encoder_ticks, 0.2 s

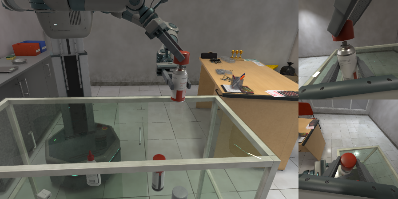R joints 90 -14 -91 50 -102 45 -162, 768 336 1067, 43 56 -71, 79 -62 -1, 60. L joints 47 57 -70 99 156 26 94, 784 333 950, 95 -24 -21, -24 -97 0, 61. Torso joints 748. Camera 1392 -116 1233, -81 41 -42, 44 90 2
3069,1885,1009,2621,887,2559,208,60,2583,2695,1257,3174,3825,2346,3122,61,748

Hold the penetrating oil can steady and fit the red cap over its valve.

3049,1888,996,2626,871,2542,218,40,2583,2695,1257,3174,3826,2346,3122,41,748
